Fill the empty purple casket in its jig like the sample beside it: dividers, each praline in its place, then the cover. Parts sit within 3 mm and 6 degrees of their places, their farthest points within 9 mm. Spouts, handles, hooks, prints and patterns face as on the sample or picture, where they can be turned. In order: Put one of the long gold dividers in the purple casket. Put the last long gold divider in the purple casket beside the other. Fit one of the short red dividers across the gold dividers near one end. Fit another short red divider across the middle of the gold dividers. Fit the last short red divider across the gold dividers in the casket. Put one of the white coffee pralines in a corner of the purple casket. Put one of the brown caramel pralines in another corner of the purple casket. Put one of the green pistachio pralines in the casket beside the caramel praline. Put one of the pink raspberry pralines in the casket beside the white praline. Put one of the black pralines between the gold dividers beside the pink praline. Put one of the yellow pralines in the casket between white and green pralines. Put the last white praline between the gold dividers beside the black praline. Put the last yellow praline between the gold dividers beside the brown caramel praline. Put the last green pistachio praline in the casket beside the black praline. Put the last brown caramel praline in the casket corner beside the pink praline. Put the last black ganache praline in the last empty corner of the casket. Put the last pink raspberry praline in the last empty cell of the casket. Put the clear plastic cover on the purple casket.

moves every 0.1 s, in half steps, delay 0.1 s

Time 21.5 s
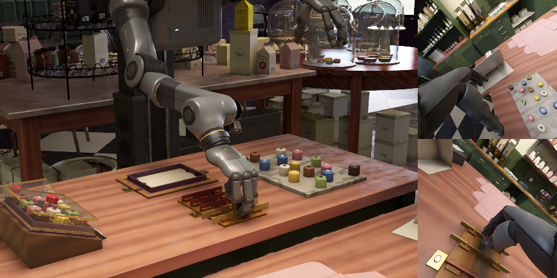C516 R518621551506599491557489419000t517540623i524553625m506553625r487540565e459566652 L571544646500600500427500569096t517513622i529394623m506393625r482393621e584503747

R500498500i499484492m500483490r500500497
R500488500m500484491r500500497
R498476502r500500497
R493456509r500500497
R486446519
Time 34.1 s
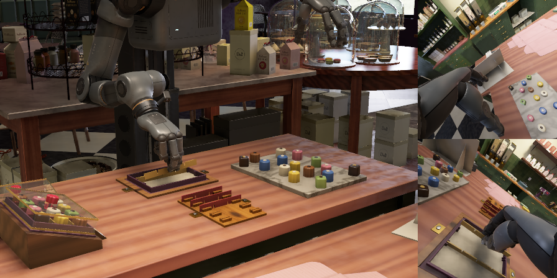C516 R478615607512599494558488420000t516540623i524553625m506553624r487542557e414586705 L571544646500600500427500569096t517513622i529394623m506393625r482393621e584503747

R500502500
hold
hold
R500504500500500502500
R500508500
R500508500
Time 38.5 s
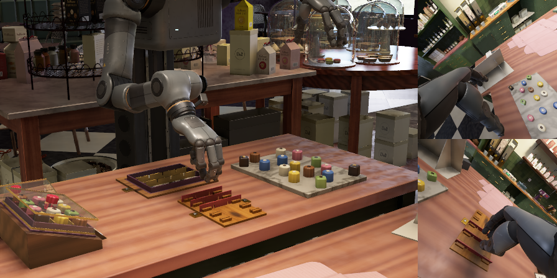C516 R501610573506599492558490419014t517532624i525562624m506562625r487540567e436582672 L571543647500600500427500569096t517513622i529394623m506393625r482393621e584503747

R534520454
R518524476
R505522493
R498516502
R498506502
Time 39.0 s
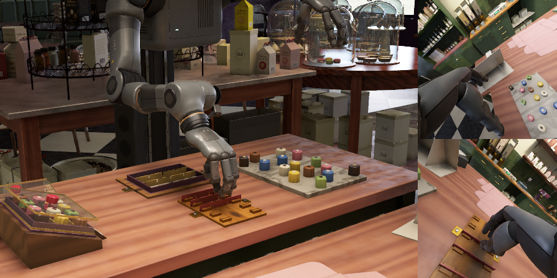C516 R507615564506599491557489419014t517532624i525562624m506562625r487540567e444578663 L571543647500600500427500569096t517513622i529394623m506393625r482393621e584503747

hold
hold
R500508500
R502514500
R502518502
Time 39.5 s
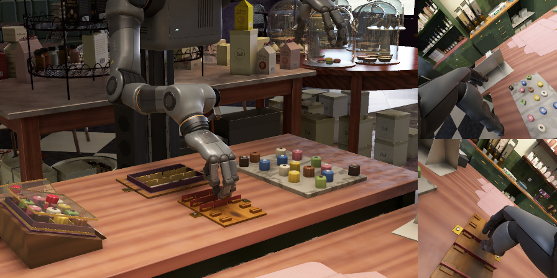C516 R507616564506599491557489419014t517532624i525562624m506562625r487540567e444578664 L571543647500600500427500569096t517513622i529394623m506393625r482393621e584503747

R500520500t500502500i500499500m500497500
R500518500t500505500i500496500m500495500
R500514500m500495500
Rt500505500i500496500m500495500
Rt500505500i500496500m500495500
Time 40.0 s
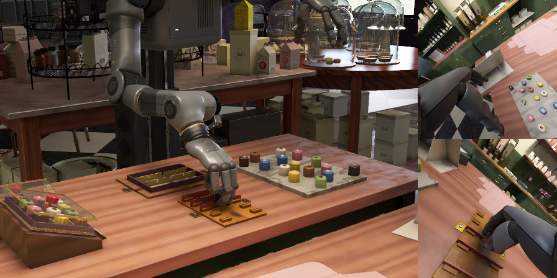C516 R507620564506599491557489419005t517536624i525558624m506557625r487540567e445578664 L571543647500600500427500569096t517513622i529394623m506393625r482393621e584503747

Rt500505500i500496500m500495500
Rt500503500i500496500
Rt500500499i500496500m500500499
Rt501513495i500496498m500494496r500500499
Rt503525489i499491495m500488493r500500497
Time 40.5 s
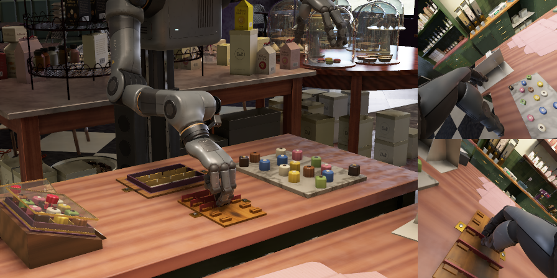C516 R507620564506599491557489419000t517538624i524554625m506554625r487540567e445579664 L571543647500600500427500569096t517513622i529394623m506393625r482393621e584503747

Rt505533484i499487493m500484491
Rt505531485r500500497
Rr500500497
R502498500r500500497
R500488500r500500497
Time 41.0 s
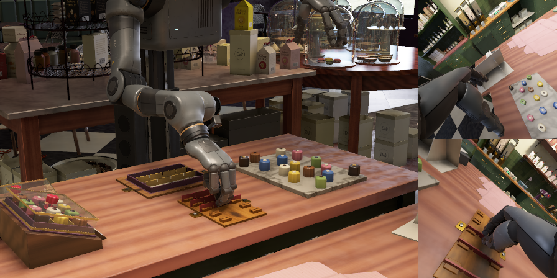C516 R507621565506599491557489419000t516541623i524553624m506553624r487540562e445579664 L571543647500600500427500569096t517513622i529394623m506393625r482393621e584503747

R500474500500498500500
R494456505500490500500r500501497
R485448514500482500500
R474462523502474502500
R469482529504466502500i499486494r500501499
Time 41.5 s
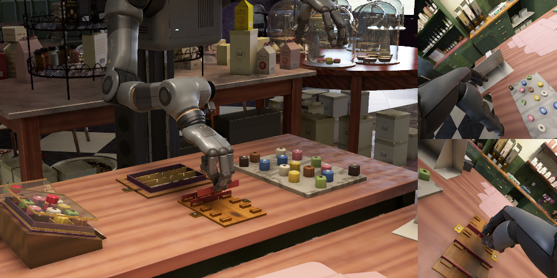C516 R505611566507599492565489424000t516541623i524554624m506553624r487541558e441578664 L571544647500600500427500569096t517513622i529394623m506393625r482393621e584503747

R467496529504464500500
R467500529504462498500
R467500531504462500500
R467498531502462500500
R467498531502462500500
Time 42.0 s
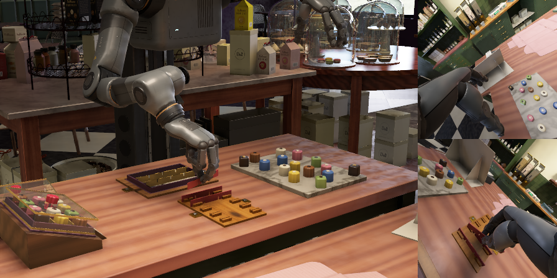C516 R497610575508600497586491450000t516541623i524554624m506553624r487542557e429576663 L571543646500600500427500569096t517513622i529394623m506393625r482393621e584503747

R467500531504464500500
R465498530504464500500
R467500529504462500500
R467498529504462500500
R467500531504464500500
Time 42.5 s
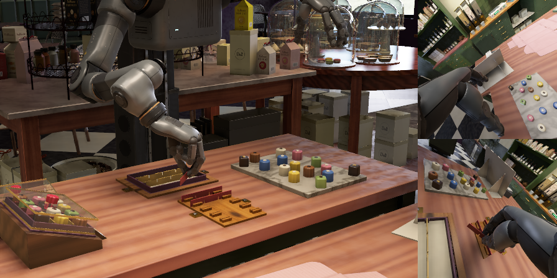C516 R488610583509600501598491483000t516541623i524554624m506553624r487542557e420573662 L571543647500600500427500569096t517513622i529394623m506393625r482393621e584503747

R467498531504464500500
R467498529504462500500
R467498529504462500500
R467500529502464500500
R467500529502464500500
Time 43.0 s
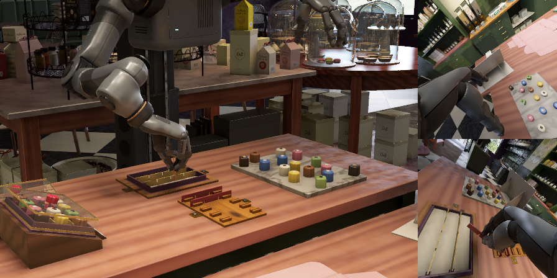C516 R479609592508599507598491517000t516541623i524554624m506553624r487542557e415570661 L571543647500600500427500569096t517513622i529394623m506393625r482393621e584503747

R467500531504464502500
R467498531504462502500
R469498531504464500500i499485493m500485492r500501499
R465502534502466500500
R465508534502470500500e472482501
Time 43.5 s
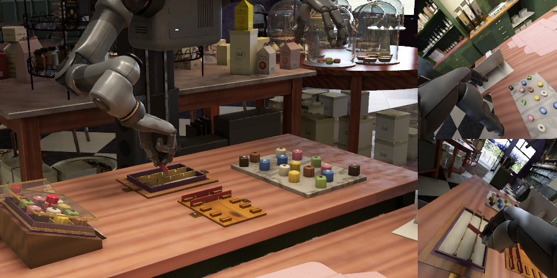C516 R470609600505599511587490549000t516541623i524554624m506553624r486543557e412567659 L571543646500600500427500569096t517513622i529394623m506393625r482393621e584503747

R476516524502480500500e478484498
R489520511502492500500
R496516502502498502500
R500506500
hold
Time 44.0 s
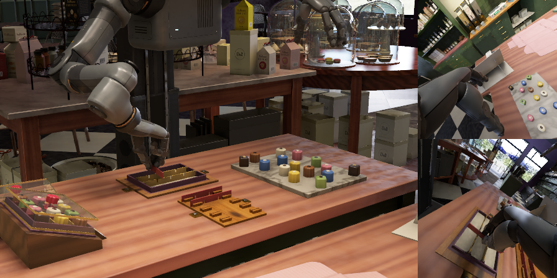C516 R465613604503599513580490559000t516541623i524554624m506553624r486543556e408565660 L571543646500600500427500569096t517513622i529394623m506393625r482393621e584503747

hold
R500506500498498498500
R502512500496494496500
R502514500496494498500
R502514502498496498500
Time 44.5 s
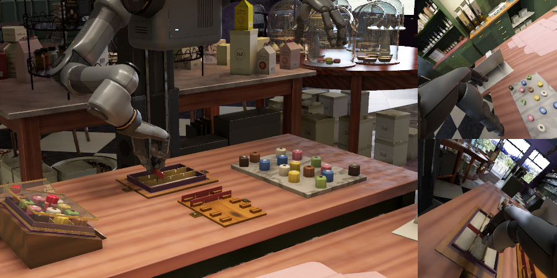C516 R466615604504599511578490561000t516541623i524554624m506553624r486543556e408565660 L571543647500600500427500569096t517513622i529394623m506393625r482393621e584503747

R502512502
R500510500t506529486
R500508498
R502508498
R502506498
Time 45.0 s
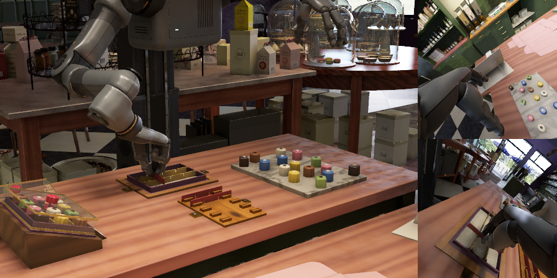C516 R466618604505599510577490562000t517541623i524554624m506553624r486543556e409566660 L571543647500600500427500569096t517513622i529394623m506393625r482393621e584503747

R502504500498500500500
hold
hold
hold
hold
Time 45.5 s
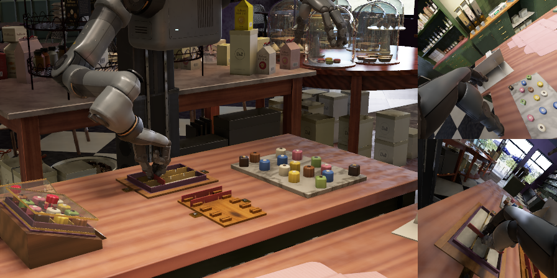C516 R466618604505599509577490562000t517541623i524554624m506552624r486543556e410566660 L571543647500600500427500569096t517513622i529394623m506393625r482393621e584503747

R500502500496498496500
R498502502491496493500
R496504502491496495500
R498508502496500496500
R500510502498500498500
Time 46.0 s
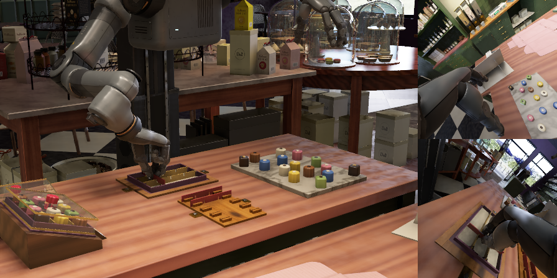C516 R466619604508600505576491565000t517541623i524554624m506552624r486543556e408567662 L571543647500600500427500569096t517513622i529394623m506393625r482393621e584503747

R500508500
R500508500
R500508500
R500506500
R498504500
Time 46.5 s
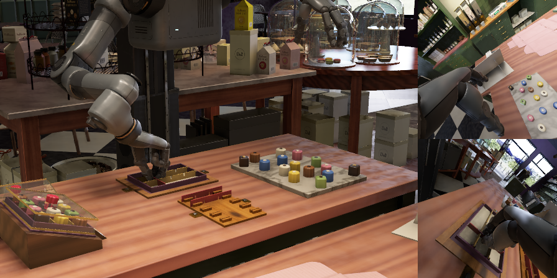C516 R466621604509600504576491565000t517541623i524554624m506552624r486543556e408567662 L571543647500600500427500569096t517513622i529394623m506393625r482393621e584503747

hold
R500504500
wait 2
R500502500t502515494i499492497m500492496
Rt501500500i500499500m500499500
R498500500t500499500i500501500m500501500
Rt500499500i500502500m500502500
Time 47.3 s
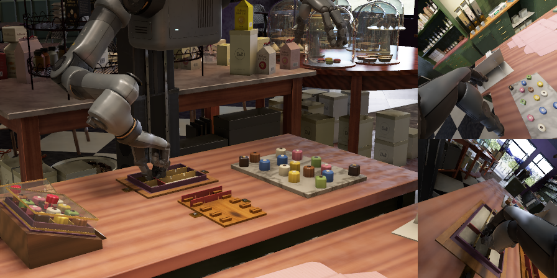C516 R466621604509600504576491565000t517540624i524555624m506553625r486543556e408567662 L571543647500600500427500569096t517513622i529394623m506393625r482393621e584503747

Rt500499500i500502500m500502500
Rt500498500i500503500m500503500
Rt500492500i501507500m500507500r500498504
R500498500t500490500r500497506
R500488500t500490500i500504500r500497507
